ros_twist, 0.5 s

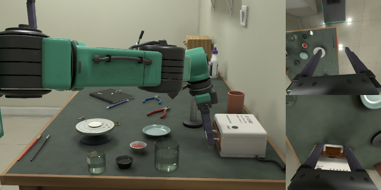R 490 -546 35, 0 -22 -98, 100 1 -1, 66. L 387 -45 330, 0 0 -100, 0 100 0, 80. Camera -402 -406 427, 96 6 -29, 6 -100 -1

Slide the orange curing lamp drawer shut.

right_twist: {linear: {x: -0.001, y: -0.006, z: 0.000}, angular: {x: 0.00, y: 0.00, z: 0.00}}
right_gripper: {position: 0.080}
left_twist: {linear: {x: 0.001, y: -0.003, z: 0.000}, angular: {x: 0.00, y: 0.00, z: 0.00}}
left_gripper: {position: 0.080}
